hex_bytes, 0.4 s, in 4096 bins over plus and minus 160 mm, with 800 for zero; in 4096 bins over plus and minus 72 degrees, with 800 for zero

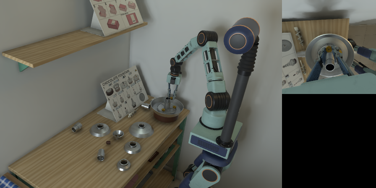R 289 974 1685, 0 100 1, 94 0 -34, 23. Base. Camera 1897, 3 50 87, 100 -6 0

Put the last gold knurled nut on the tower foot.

76768B78480480151BE96800800800
